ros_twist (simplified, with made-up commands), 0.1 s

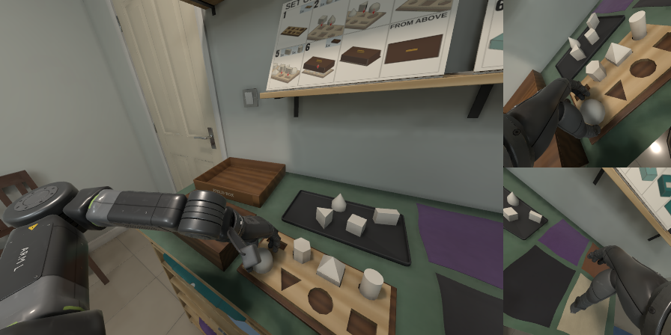R 440 -319 284, 0 0 -100, 100 0 0, 96, tips 15 -12 123, 21 106 124, 4 106 125, -13 107 122, -28 104 102. L 391 223 45, 2 1 -100, -96 27 -1, 66, tips 15 -6 125, 24 -87 125, 6 -87 125, -10 -40 65, -21 -40 59. Base. Head 34 17. Camera 161 53 429, 72 54 -43, 56 -82 -10

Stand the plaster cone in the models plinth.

right_twist: {linear: {x: 0.000, y: 0.000, z: 0.000}, angular: {x: 0.00, y: 0.00, z: 0.00}}
right_gripper: {position: 0.096}
right_thumb: {thumb_x: 0.000, thumb_y: 0.000, thumb_z: 0.000}
right_index: {index_x: 0.000, index_y: 0.000, index_z: 0.000}
right_middle: {middle_x: 0.000, middle_y: 0.000, middle_z: 0.000}
right_ring: {ring_x: 0.000, ring_y: 0.000, ring_z: 0.000}
right_little: {little_x: 0.000, little_y: 0.000, little_z: 0.000}
left_twist: {linear: {x: 0.000, y: 0.004, z: 0.095}, angular: {x: 0.00, y: 0.00, z: 0.00}}
left_gripper: {position: 0.066}
left_thumb: {thumb_x: 0.000, thumb_y: 0.000, thumb_z: 0.000}
left_index: {index_x: 0.000, index_y: 0.000, index_z: 0.000}
left_middle: {middle_x: 0.000, middle_y: 0.000, middle_z: 0.000}
left_ring: {ring_x: 0.000, ring_y: 0.000, ring_z: 0.000}
left_little: {little_x: 0.000, little_y: 0.000, little_z: 0.000}
cmd_vel: {linear: {x: 0.000, y: 0.000}, angular: {z: 0.00}}
head: {pan: 0.00, tilt: 0.00}
